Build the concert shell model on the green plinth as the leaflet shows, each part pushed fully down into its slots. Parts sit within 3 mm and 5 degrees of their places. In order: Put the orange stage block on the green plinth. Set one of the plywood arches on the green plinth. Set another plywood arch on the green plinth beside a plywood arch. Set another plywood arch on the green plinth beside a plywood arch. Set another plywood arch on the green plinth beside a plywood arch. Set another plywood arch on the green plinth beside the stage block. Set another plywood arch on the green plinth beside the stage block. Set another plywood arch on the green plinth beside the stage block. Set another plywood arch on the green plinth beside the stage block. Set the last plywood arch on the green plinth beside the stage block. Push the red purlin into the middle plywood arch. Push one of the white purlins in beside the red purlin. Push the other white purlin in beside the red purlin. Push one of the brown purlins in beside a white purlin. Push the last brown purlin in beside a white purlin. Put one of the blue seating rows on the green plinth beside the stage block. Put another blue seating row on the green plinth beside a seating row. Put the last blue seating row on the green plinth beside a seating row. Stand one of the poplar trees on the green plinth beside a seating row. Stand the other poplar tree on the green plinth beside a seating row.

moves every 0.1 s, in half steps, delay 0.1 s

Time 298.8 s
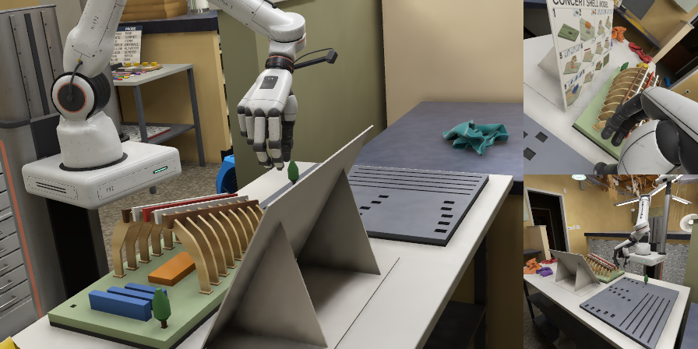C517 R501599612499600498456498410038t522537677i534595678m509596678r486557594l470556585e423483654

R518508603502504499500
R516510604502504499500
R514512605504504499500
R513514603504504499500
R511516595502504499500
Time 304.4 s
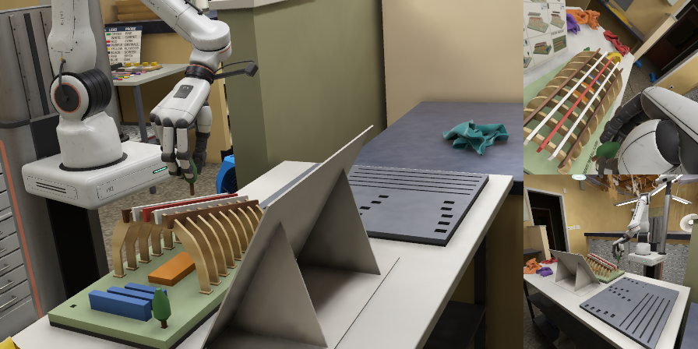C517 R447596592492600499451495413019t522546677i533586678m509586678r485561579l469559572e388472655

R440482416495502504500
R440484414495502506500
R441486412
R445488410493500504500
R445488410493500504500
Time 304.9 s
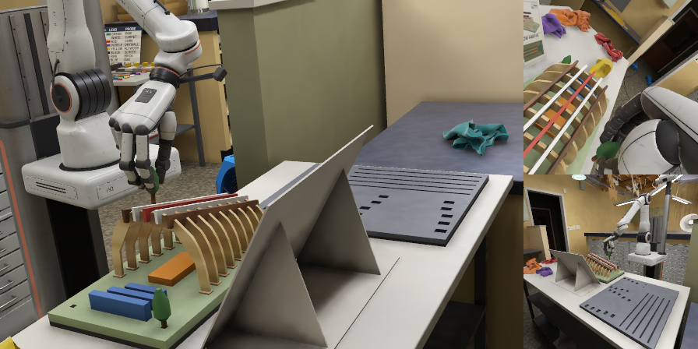C517 R431592568489599498450493413019t522546677i533586678m509586678r485561579l469559572e384472655

R447492410495500506500t500514496
R448496407495500506500
R451502404
R452506406493500504500
R452512406
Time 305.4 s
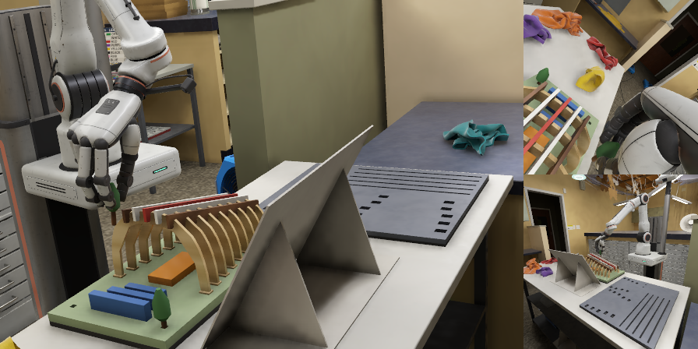C517 R416592543486599497451490413019t522546677i533586678m509586678r485561579l469559572e389473646

R457520409495502504500
R459532410495502506500
R463546415494500506500
R470562432
R481572452
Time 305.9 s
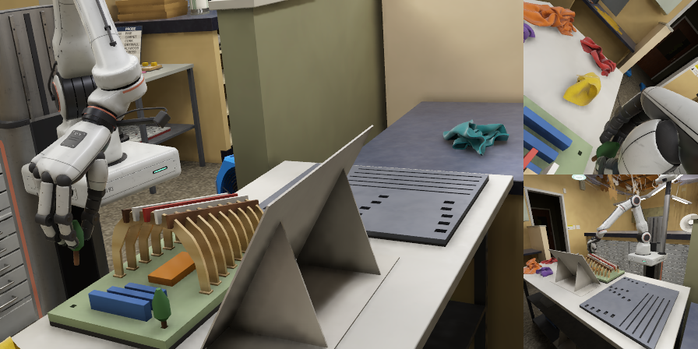C517 R405603520483598496451488414019t522546677i533586678m509586678r485561579l469559572e395478627

R489564472495500504500
R496544489
R499522498
hold
hold
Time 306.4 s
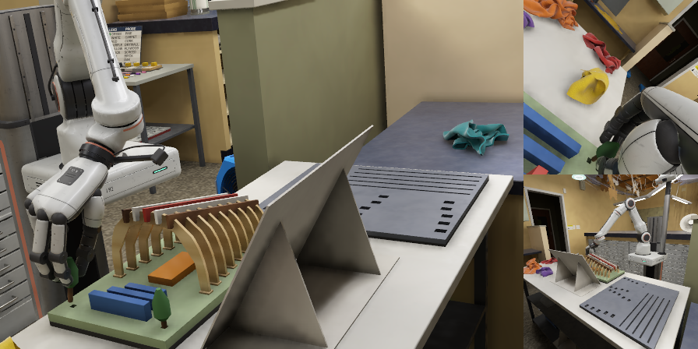C517 R403614516481598494451486414019t522546677i533586678m509586678r485561579l469559572e398483619

hold
hold
R501500502
hold
hold
hold
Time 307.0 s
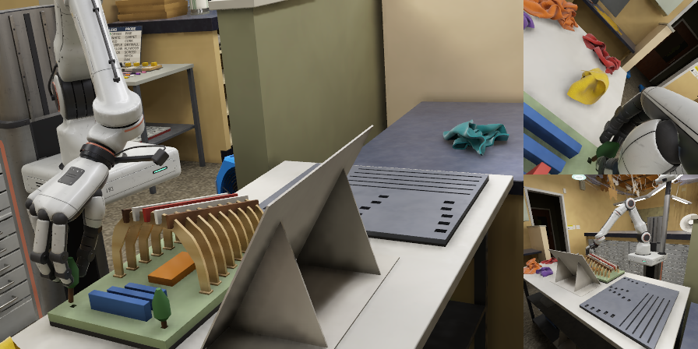C517 R404614516481598494451485414019t522546677i533586678m509586678r485561579l469559572e398483619

R501500502
R501506502499500498500
R501510502
R501508502
R501504502
R501502502
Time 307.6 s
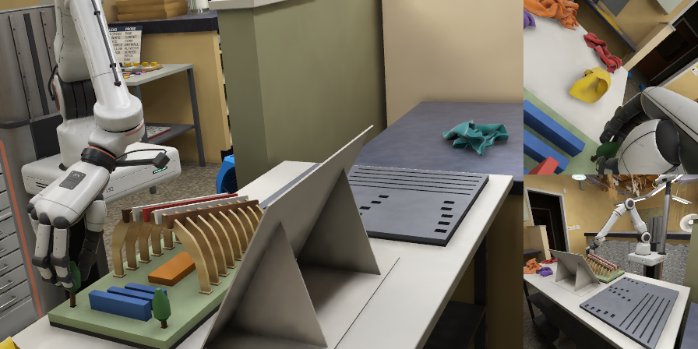C517 R404616516482598494451486414019t522546677i533586678m509586678r485561579l469559572e399483618

R503500503
R503500503
R501502502499500498500
R494504500501500491500
R487504500503500484500
